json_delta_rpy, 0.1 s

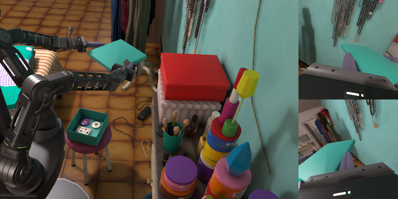R 485 400 1156, 31 92 -25, 93 -34 -13, 0. L 313 590 1158, 95 28 -14, 29 -95 7, 0. Camera 487 -825 1982, 7 75 -65, 100 -2 8

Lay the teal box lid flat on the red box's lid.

{"right": {"position": {"x": 7.5, "y": -9.4, "z": 19.0}, "rotation": {"roll": 0.1, "pitch": 0.2, "yaw": -1.6}}, "left": {"position": {"x": 12.5, "y": -5.3, "z": 19.0}, "rotation": {"roll": -0.1, "pitch": 0.0, "yaw": -1.7}}}
